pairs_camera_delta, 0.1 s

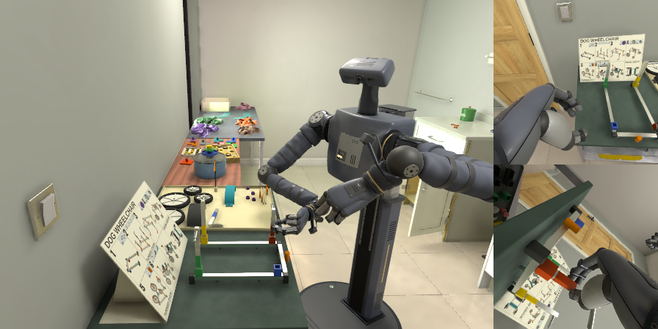R 103 225 1182, -100 1 -4, 5 41 -91, 8, tips 9 34 124, 24 57 126, 7 57 125, -10 43 56, -22 42 51. L 203 124 815, -20 65 73, 93 -12 36, 28, tips 15 -25 125, 24 -69 126, 6 -68 125, -10 -40 66, -21 -39 59. Base. Camera 1523, 1 -94 -35

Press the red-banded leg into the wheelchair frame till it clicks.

R: position x=+0 y=+0 z=+0 rotation rx=+0.4 ry=+0.0 rz=+0.1 grip=-8 thumb thumb_x=+13 thumb_y=+48 thumb_z=-29 index index_x=-6 index_y=-26 index_z=-13 middle middle_x=-2 middle_y=-21 middle_z=-12 ring ring_x=+0 ring_y=-1 ring_z=+0 little little_x=+0 little_y=+0 little_z=+0 | L: position x=+0 y=+1 z=+0 grip=+1 thumb thumb_x=+0 thumb_y=+0 thumb_z=+0 index index_x=+0 index_y=+0 index_z=+0 middle middle_x=+0 middle_y=+0 middle_z=+0 ring ring_x=+0 ring_y=+0 ring_z=-1 little little_x=+0 little_y=+0 little_z=+0 | base forward=+0 left=+0 turn_left=+0.0
